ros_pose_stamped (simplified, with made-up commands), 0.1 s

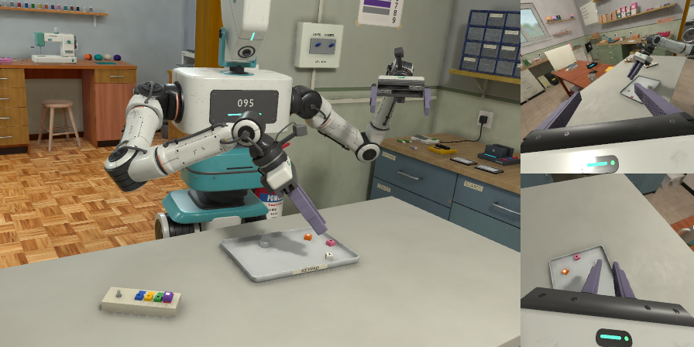R 568 11 98, 27 58 -77, 90 -43 0, 26. L 358 361 308, 76 -58 -30, -62 -78 -6, 128. Base. Camera 1401 -536 518, -86 41 -30, 41 91 7
right_pose: {position: {x: 0.5677, y: 0.0112, z: 0.0978}, orientation: {x: -0.795, y: -0.504, z: -0.286, w: 0.182}}
right_gripper: {position: 0.0260}
left_pose: {position: {x: 0.3580, y: 0.3608, z: 0.3077}, orientation: {x: 0.755, y: -0.286, z: 0.565, w: 0.171}}
left_gripper: {position: 0.1280}
base: {forward: 0.0000, left: 0.0000, turn_left: 0.000}

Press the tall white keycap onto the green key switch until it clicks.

right_pose: {position: {x: 0.5612, y: 0.0407, z: 0.0836}, orientation: {x: -0.791, y: -0.506, z: -0.289, w: 0.184}}
left_pose: {position: {x: 0.3580, y: 0.3607, z: 0.3076}, orientation: {x: 0.755, y: -0.286, z: 0.565, w: 0.171}}
